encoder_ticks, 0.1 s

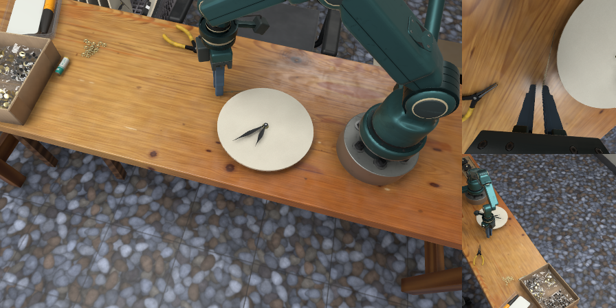R joints 4 48 78 0 54 -30, 350 -66 735, 0 0 -100, -43 90 0, 12. Camera 229 371 1293, 8 -45 -89, -97 -25 4
2094,2589,2937,2045,2667,1711,12

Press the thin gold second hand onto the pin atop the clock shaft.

2101,2548,2993,2045,2651,1704,12
